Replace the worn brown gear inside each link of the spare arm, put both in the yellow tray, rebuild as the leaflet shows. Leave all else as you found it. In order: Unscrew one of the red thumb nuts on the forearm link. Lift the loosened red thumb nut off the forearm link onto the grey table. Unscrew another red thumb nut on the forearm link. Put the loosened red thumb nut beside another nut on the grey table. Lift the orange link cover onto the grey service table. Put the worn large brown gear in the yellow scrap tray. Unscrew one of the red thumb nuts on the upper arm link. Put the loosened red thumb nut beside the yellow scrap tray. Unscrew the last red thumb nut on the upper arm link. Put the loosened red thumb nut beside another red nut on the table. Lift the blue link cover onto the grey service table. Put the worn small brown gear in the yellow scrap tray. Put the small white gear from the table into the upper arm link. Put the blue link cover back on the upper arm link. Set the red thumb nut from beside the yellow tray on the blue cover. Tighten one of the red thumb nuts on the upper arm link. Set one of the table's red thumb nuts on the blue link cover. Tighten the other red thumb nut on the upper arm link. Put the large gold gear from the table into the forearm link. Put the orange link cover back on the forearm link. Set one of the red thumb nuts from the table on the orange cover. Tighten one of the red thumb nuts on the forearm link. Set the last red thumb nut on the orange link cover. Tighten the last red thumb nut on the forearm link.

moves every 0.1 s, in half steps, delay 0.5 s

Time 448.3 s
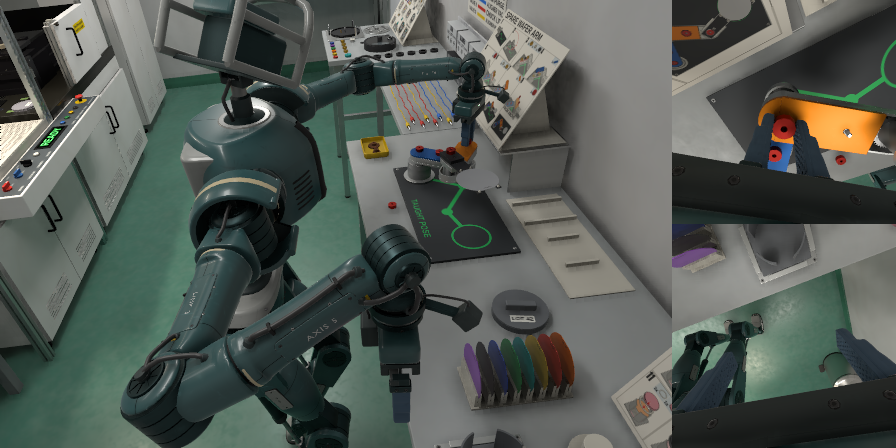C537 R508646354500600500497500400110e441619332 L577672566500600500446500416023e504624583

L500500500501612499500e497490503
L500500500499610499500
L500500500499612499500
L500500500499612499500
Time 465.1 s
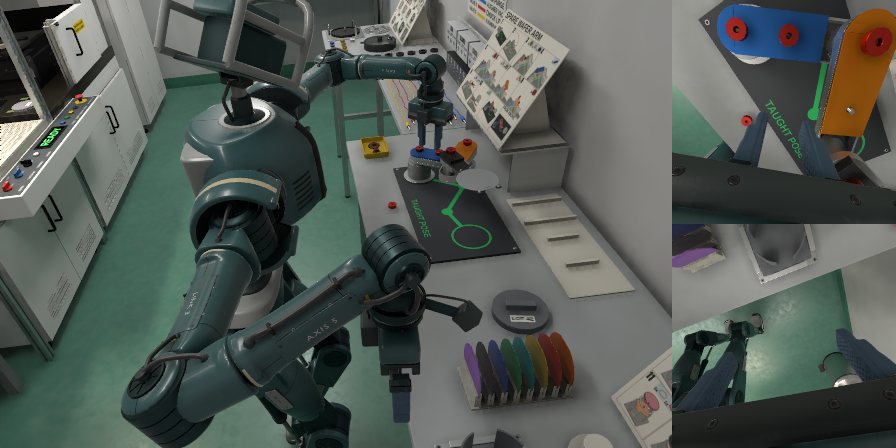C537 R508646354500600500497500400110e441620332 L547669556501600501585500448036e483621596

L469572489500476500500
L483554494500492500500
L494534497
hold
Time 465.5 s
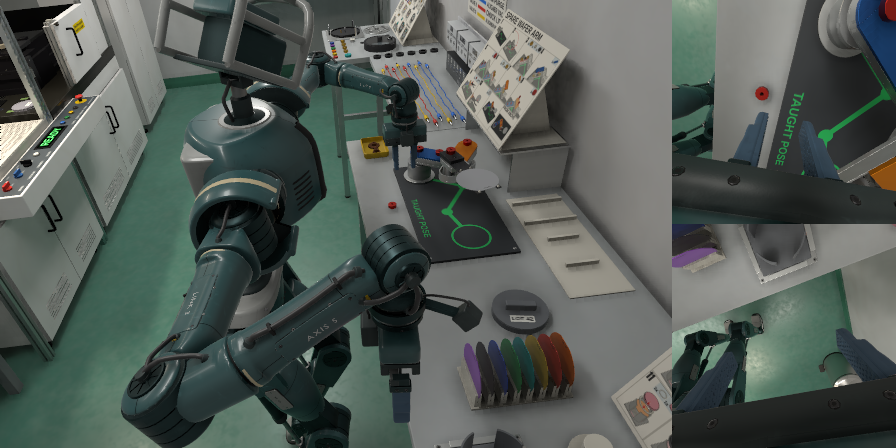C537 R508646354500600500497500400110e441620332 L531679550500600500600500509036e472623599

L500502500
hold
hold
L500520500e507498499
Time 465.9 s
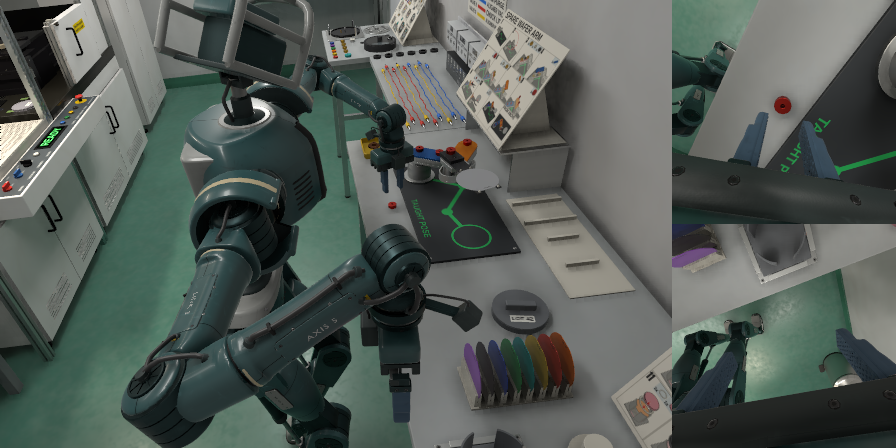C537 R508646354500600500497500400110e441620332 L522696547500600500591500542036e470625600

L499542501
L500554500
L500554500
L500536500
L500518500500500500474
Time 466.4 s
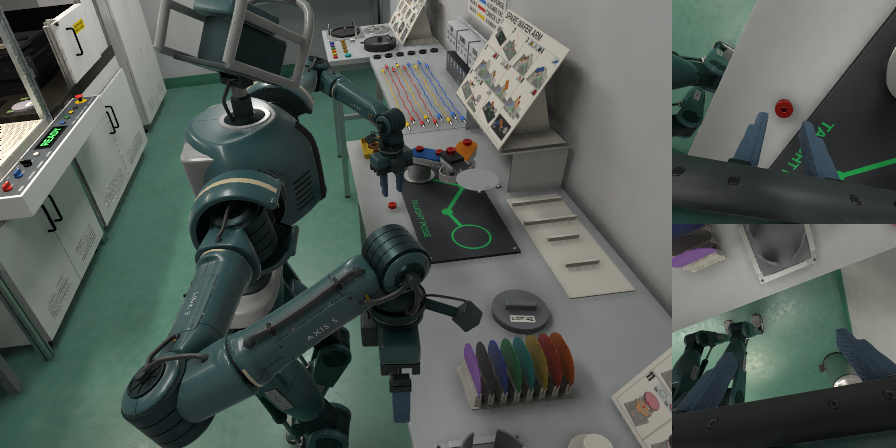C537 R508646354500600500497500400110e441620332 L522697547500600500591500542036e470625600

hold
L500500500
hold
L499496501
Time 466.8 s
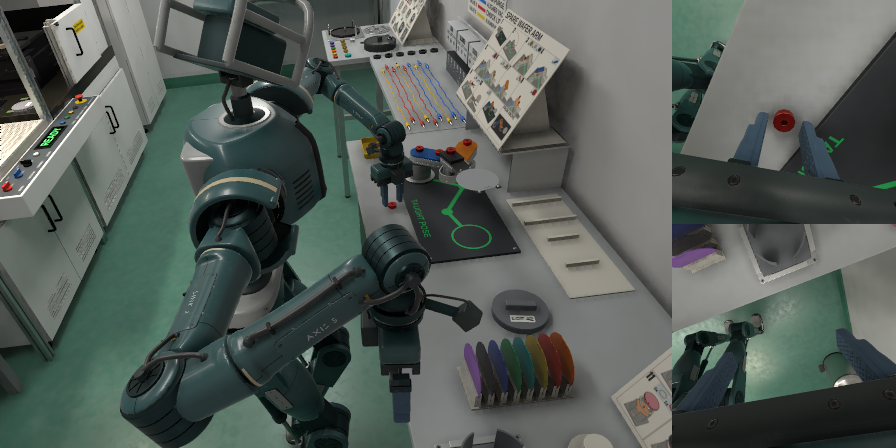C537 R508646354500600500497500400110e441619332 L522707547500600500591500542036e473627599

L500480500500498500500
L500458500500490500500
L500430500500454500500
L501410501500416500500
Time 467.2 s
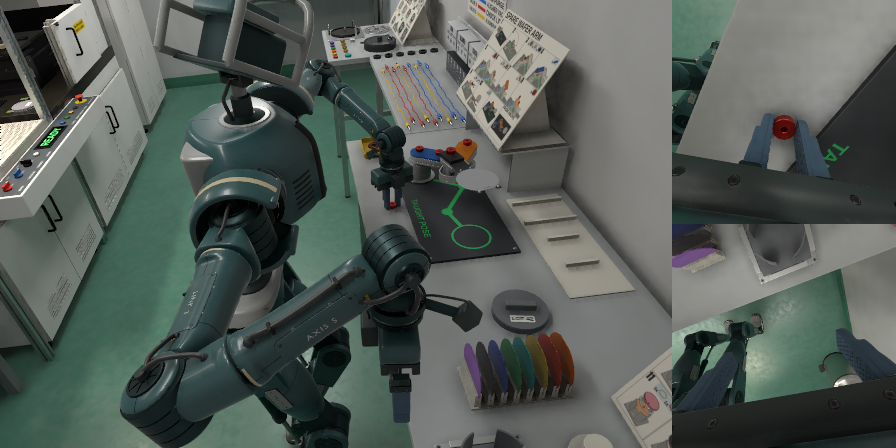C537 R508646354500600500497500400110e441619332 L522710547500600500591500542024e474628598

L504404499500396500500
L507408499499394501500
L514412500500392503500
L521418501500392503500
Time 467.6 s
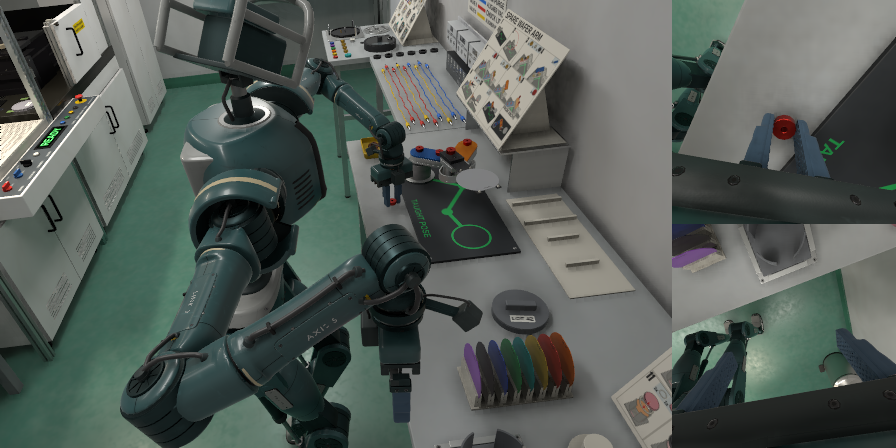C537 R508646354500600500497500400110e441619332 L522705547500600500590500544023e472626599

Re500502500 L538420501501396501500e532488493
L554418502500394500500e547486490
L566426501500394500500e558490484
L576438502500392500500e566492478
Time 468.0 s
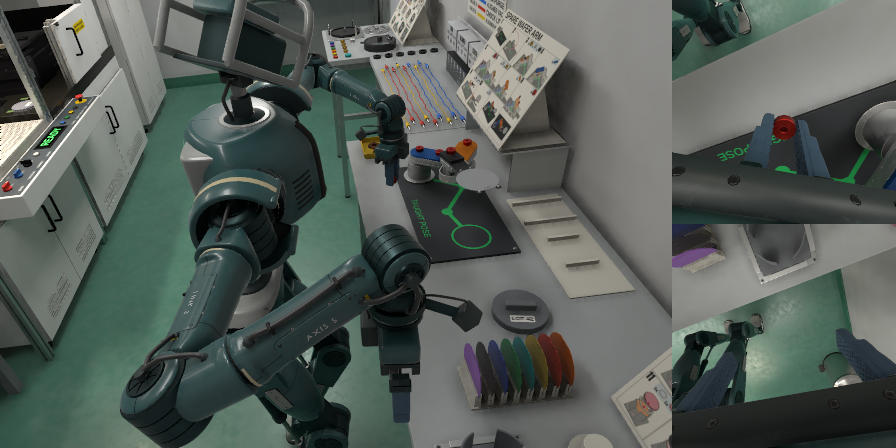C537 R508646354500600500497500400110e441619332 L523686547501600500541500591023e469622600

Re500500500 L585450502500392500500e571488471
L588464502500394500500e569490467
L596478502500394500500e570492463
L598492504500394500500e565490460
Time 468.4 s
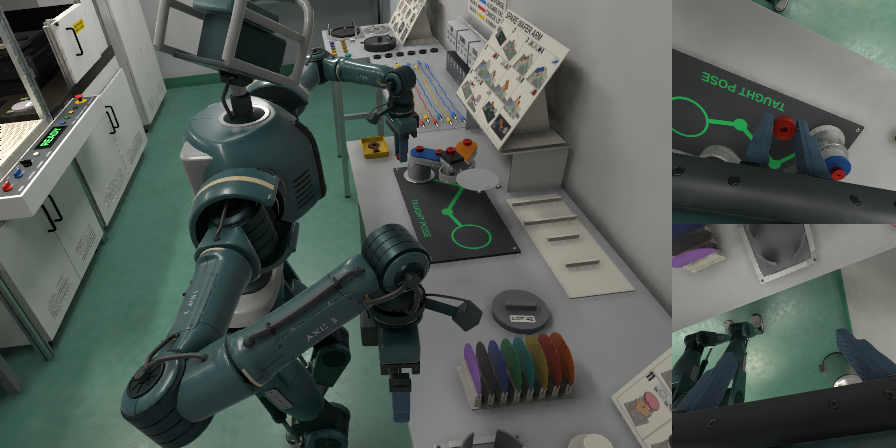C537 R508646354500600500497500400110e441619332 L530668548500600500464500593023e475620599

Re499498499 L588508502500394500500
L571522502500398500500
L547534501501416499500
L524540501501440499500
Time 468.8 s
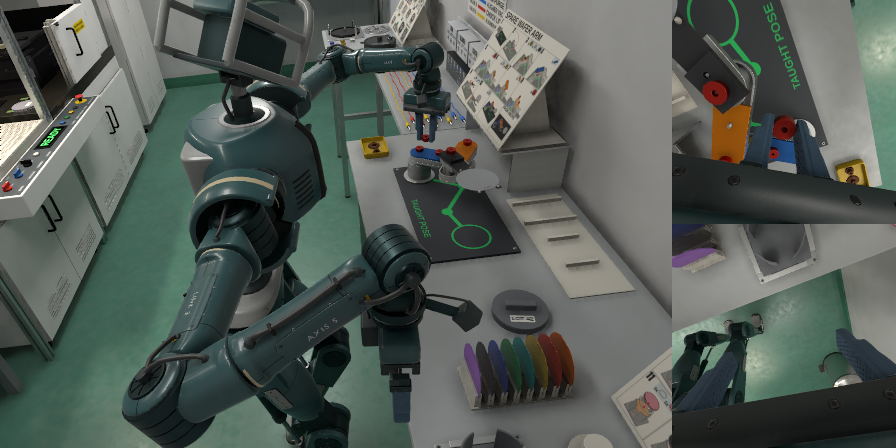C537 R508647354500600500497500400110e442620332 L547657548500600500409500541023e489618593

L510526501500466500500
hold
L500502500
hold
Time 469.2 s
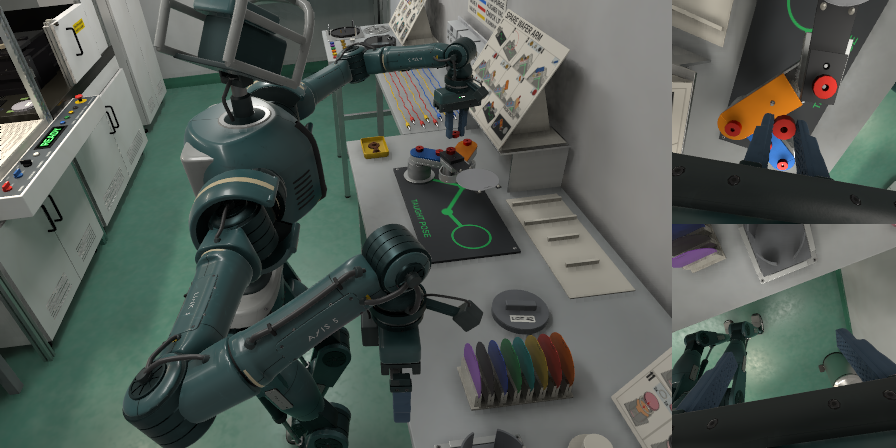C537 R508646354500600500497500400110e442620332 L566657549499600500406499465023e501616585

L499502501501500499500
L496512504501492499500
L494524509500484500500
L494530509500486500500
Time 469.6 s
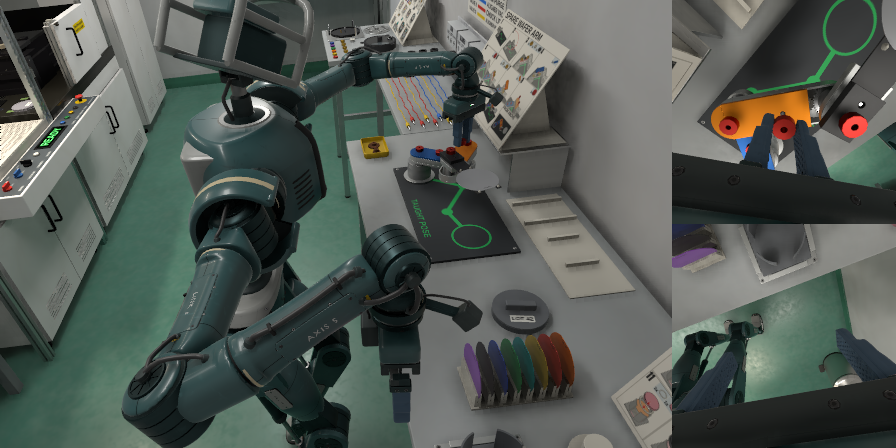C537 R508646354500600500497500400110e442620332 L569662549500600500420500440023e503618584

L497530506500492500500
L499524501
L500518500
L500514500
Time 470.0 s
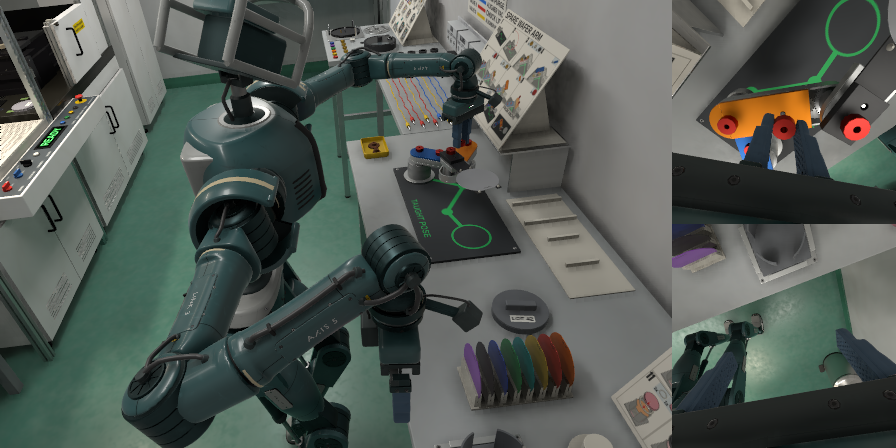C537 R508646354500600500497500400110e442620332 L569664549500600500422500437023e503619584

L499514501500508500500
L499508501500546500500
L500504500500586500500
L500504500500606500500
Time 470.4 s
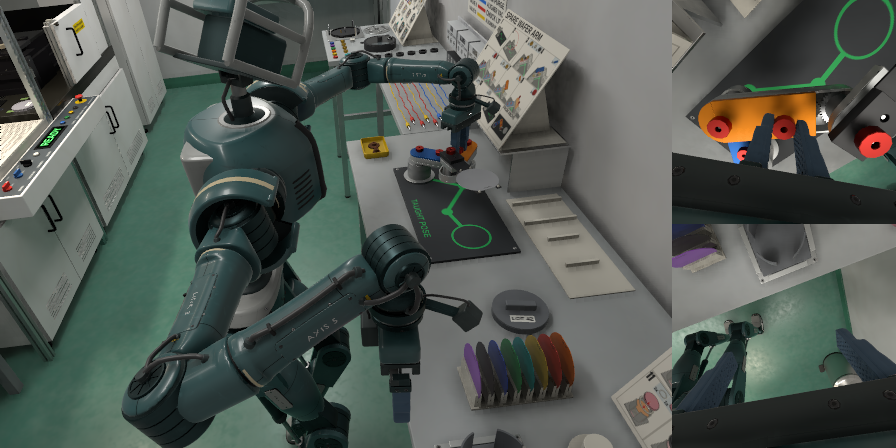C537 R508646354500600500497500400110e442620332 L568670550500600500426500433023e501621585

L501504501500614500500
L501504501500614500500
L501504501499612499500
L501504501499610499500
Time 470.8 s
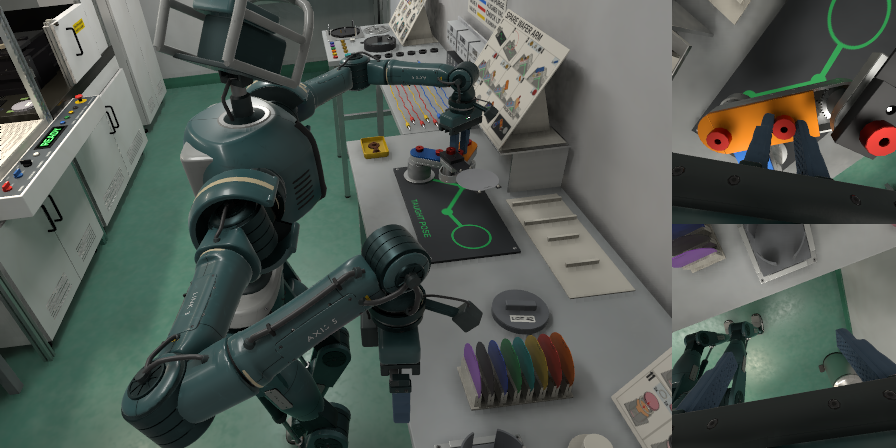C537 R508646354500600500497500400110e442620332 L568672550500600500417500444023e501622585

L500504500500612497500
L500504500500614497500
L500504500500614497500
L500504500500612500500
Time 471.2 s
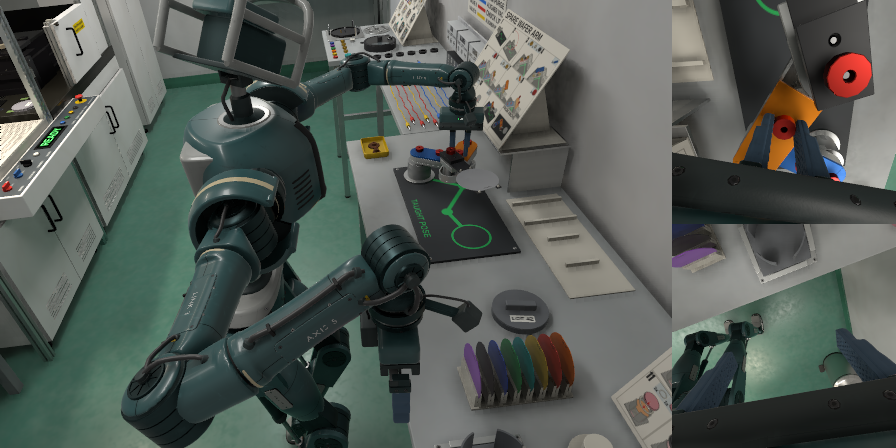C537 R507647354500600500497500400110e442620332 L568672550500600500404500529023e501622585

L500504500500614500500e499494501
L500504500500612500500
L500504500500612500500
L500504500499612499500
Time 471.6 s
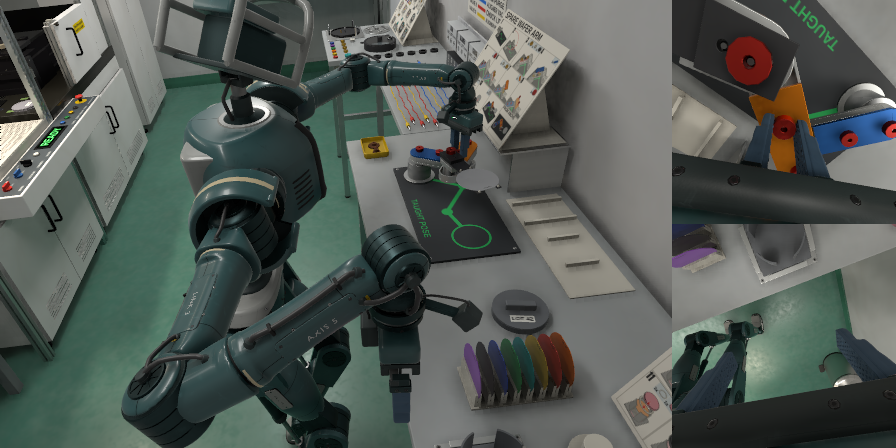C537 R508646354500600500497500400110e442620332 L568672550500600500456500590023e501622585

L500504500499614499500
L500504500500612500500
L500504500501612499500
L500504500500614497500
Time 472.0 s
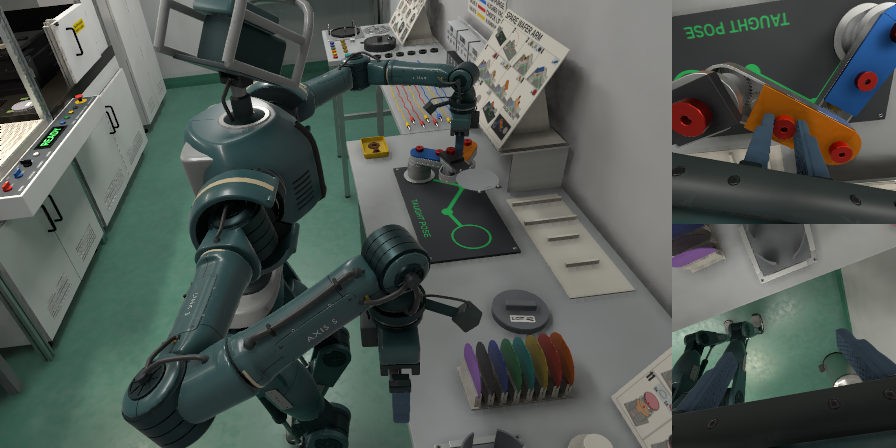C537 R507647354500600500497500400110e442620332 L568672550500600500525500597023e502622585

L500504500500614500500
L500504500500612500500e499494501
L500504500500612500500
L500504500500612500500
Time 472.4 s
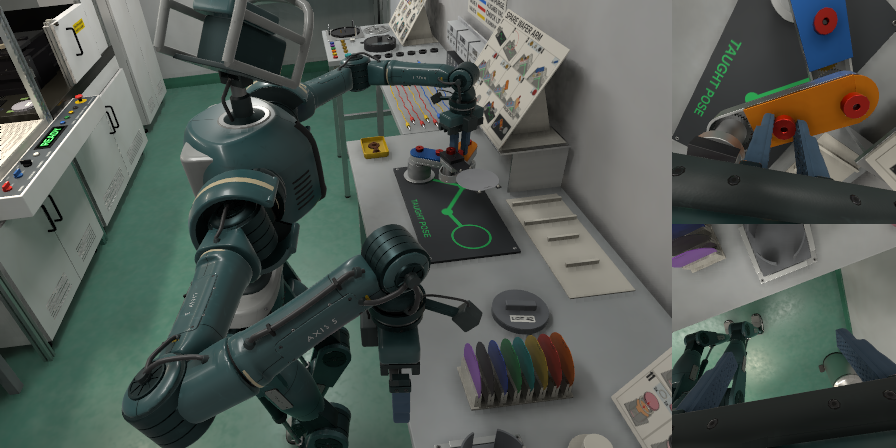C537 R508646354500600500497500400110e442620332 L568672550500600500592500539023e502622585

L500504500499614499500
L499504501500612497500
L500504500500614497500
L500504500500614500500
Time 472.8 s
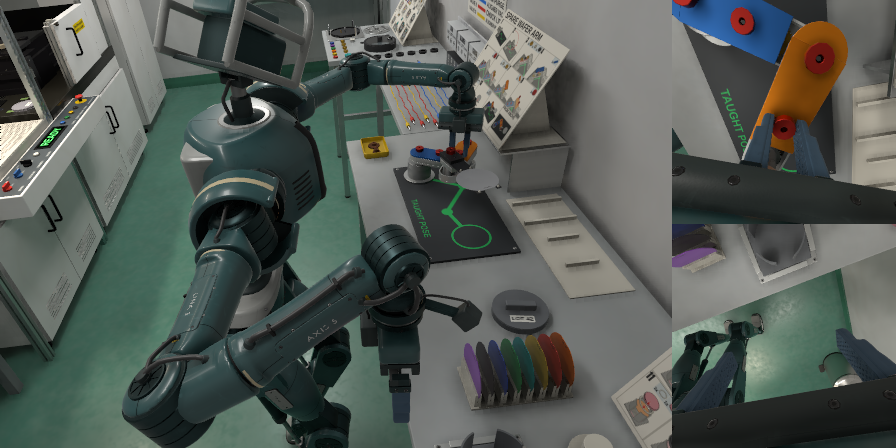C537 R507647354500600500497500400110e442620332 L568672550500600500591500459023e501622585

L500504500500604500500
L500504500500566500500
L499504501500526500500
hold
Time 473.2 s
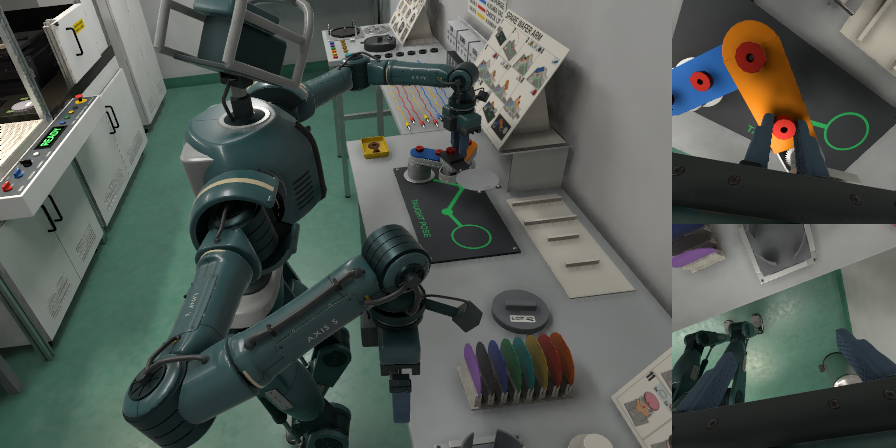C537 R508646354500600500497500400110e442620332 L568672550500600500532500405023e501622585

hold
L500504500500500500510
L500504500500500500508
hold
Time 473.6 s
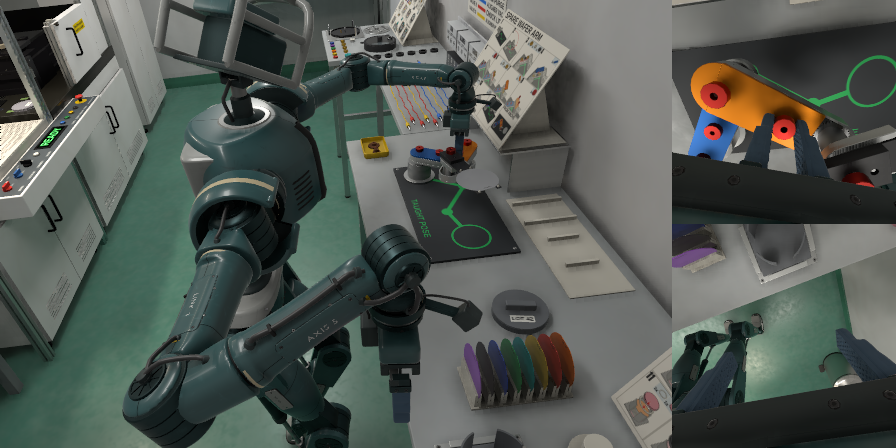C537 R508646354500600500497500400110e442620332 L568672550500600500475500403023e501622585

hold
L500498500500492500500
L500498500500456500500e499492501
L500500500500414500500
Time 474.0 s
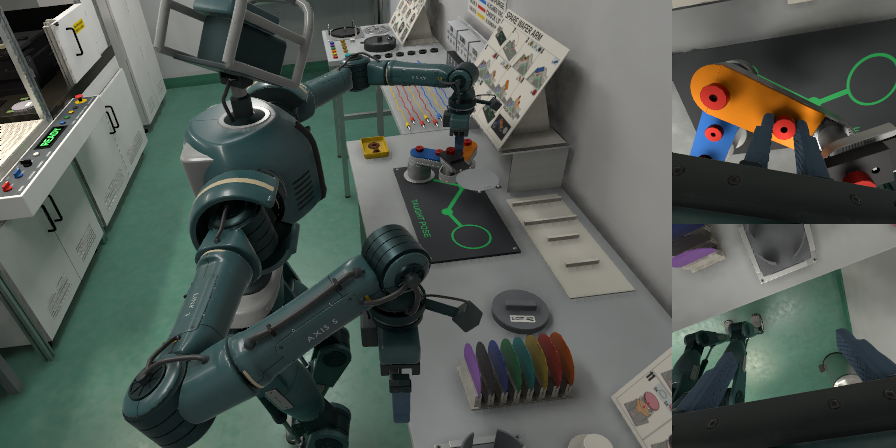C537 R508646354500600500497500400110e442620332 L568672550500600500473500404027e501622585

L500500500500392500500
L500500500499388501500
L500500500499390501500
L500500500500390500500
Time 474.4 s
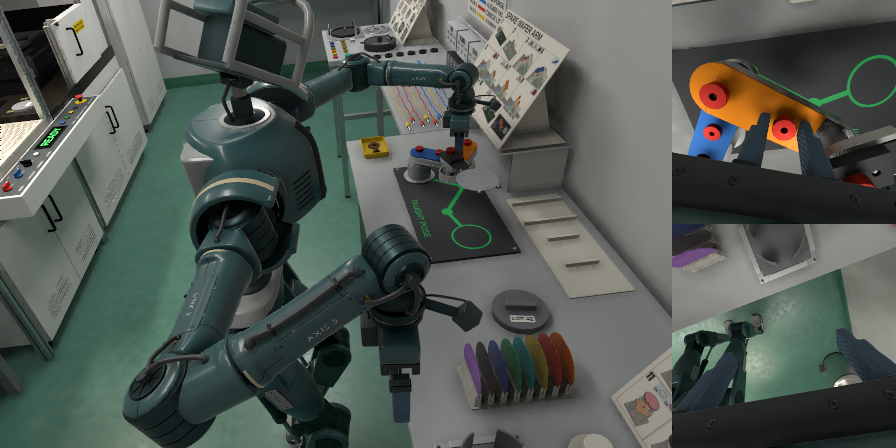C537 R508646354500600500497500400110e442620332 L568672550500600500478500402031e501622585

L500500500500390500500
L500498500500390500500e499496501
L500500500499388501500
L500500500499390501500
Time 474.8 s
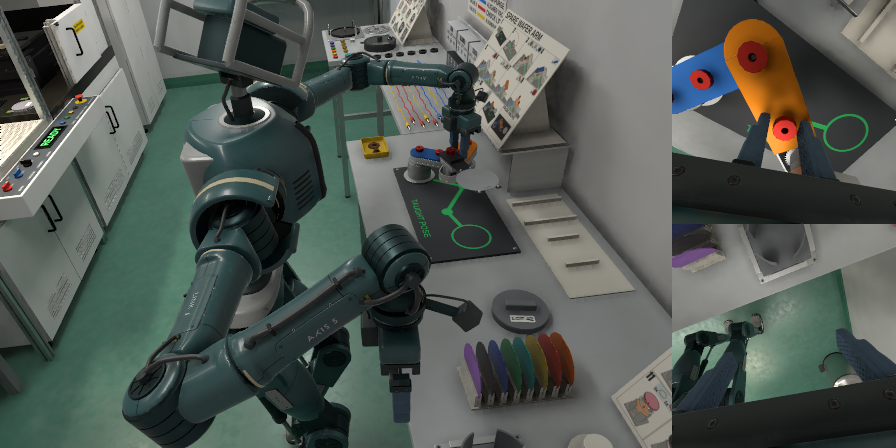C537 R508646354500600500497500400110e442620332 L568672550500600500553500415031e501622585

L500500500500388500500
L500498500500390500500
L500500500500388500500
L500500500500388503500e500494500
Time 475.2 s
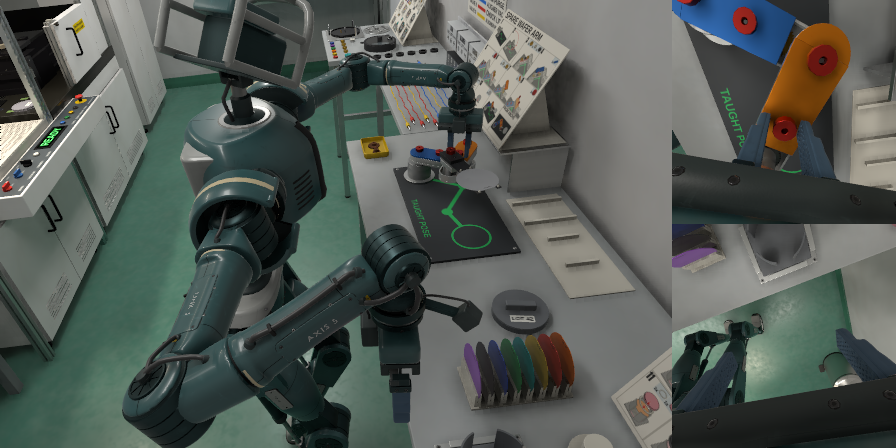C537 R508647354500600500497500400110e442620332 L568672550500600500598500480031e501622585

L500500500499390501500
L501498499500388500500
L500500500500388500500
L500500500500390500500
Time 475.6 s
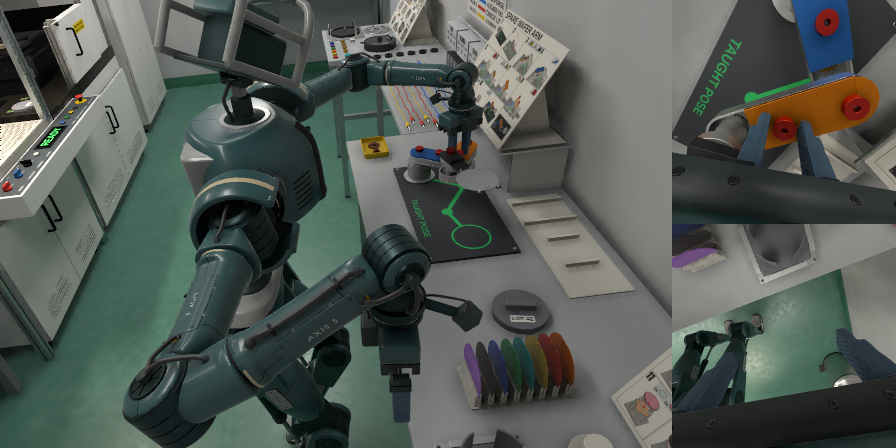C537 R508646354500600500497500400110e442620332 L568672550500600500582500558031e501622585

L500500500500388503500
L500500500500390503500
L500500500500390500500
L500500500500390500500
